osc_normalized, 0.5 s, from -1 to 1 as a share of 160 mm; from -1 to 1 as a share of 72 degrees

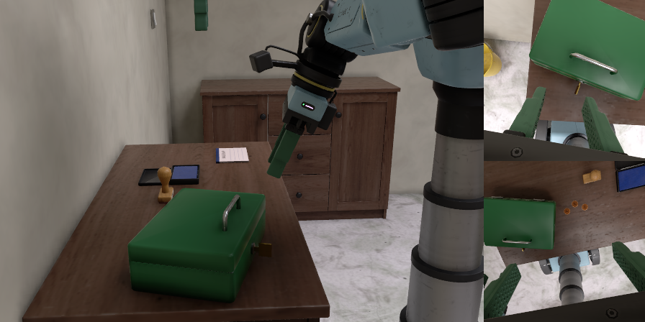R 482 -69 1244, 0 0 -100, 0 -100 0, 110. L 371 171 1049, 39 -5 -92, -13 -99 0, 45. Camera 458 889 1287, -5 -95 -31, -100 5 -1

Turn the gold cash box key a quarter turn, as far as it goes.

[0.000, 0.000, 0.000, 0.000, 0.000, 0.000, -1.00, -0.129, -0.183, -0.604, -0.055, -0.265, -0.083, 0.49]
